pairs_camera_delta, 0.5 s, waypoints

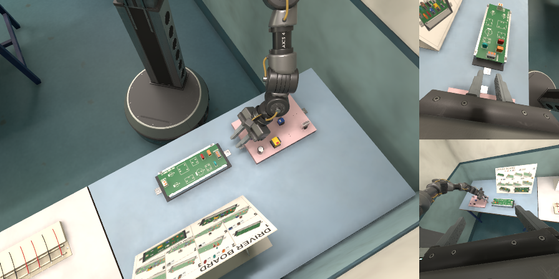R -411 -387 634, 72 62 31, -60 78 -16, 110. L 95 4 1015, -53 58 62, -48 -81 34, 26. Camera 1037, -7 -36 -93

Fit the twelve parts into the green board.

R: position x=+0 y=+0 z=+0 rotation rx=+0.0 ry=+0.0 rz=+0.1 | L: position x=+58 y=-21 z=+29 rotation rx=-0.5 ry=-0.7 rz=+0.3
